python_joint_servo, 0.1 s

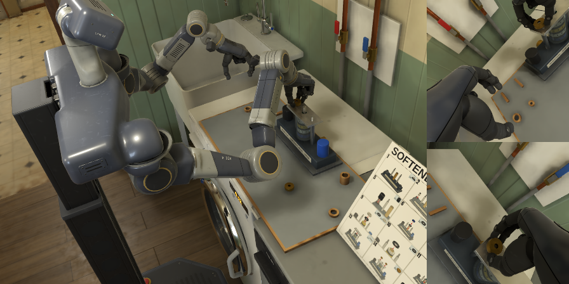R joints -4 67 -41 67 29 -85 22, 614 51 1024, -1 0 -100, 93 38 -1, 22, tips 15 29 124, 24 66 125, 6 66 125, -10 40 62, -21 40 56. L joints 53 63 -49 105 56 -97 13, 505 253 1065, 0 0 -100, -97 26 0, 60, tips 15 -9 124, 24 -84 125, 7 -85 126, -10 -40 66, -21 -40 59. Torso joints 589. Base. Camera 44 -940 1839, 20 74 -64, 92 -37 -15
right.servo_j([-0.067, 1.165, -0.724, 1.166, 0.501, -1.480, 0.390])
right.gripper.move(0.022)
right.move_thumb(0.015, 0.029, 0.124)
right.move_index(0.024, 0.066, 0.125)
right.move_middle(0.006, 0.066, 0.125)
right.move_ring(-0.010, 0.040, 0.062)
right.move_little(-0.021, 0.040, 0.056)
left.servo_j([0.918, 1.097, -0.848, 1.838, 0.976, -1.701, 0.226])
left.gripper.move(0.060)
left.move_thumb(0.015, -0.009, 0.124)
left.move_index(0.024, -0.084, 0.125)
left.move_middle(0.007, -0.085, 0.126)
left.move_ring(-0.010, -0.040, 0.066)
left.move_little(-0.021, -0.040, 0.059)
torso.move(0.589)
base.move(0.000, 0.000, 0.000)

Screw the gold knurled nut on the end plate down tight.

right.servo_j([-0.192, 1.200, -0.745, 1.099, 0.234, -1.651, 0.881])
right.gripper.move(0.008)
right.move_thumb(0.016, 0.037, 0.122)
right.move_index(0.023, 0.062, 0.124)
right.move_middle(0.006, 0.060, 0.123)
right.move_ring(-0.010, 0.040, 0.061)
right.move_little(-0.021, 0.040, 0.054)
left.move_middle(0.007, -0.084, 0.126)
left.move_ring(-0.010, -0.041, 0.065)
left.move_little(-0.022, -0.040, 0.059)
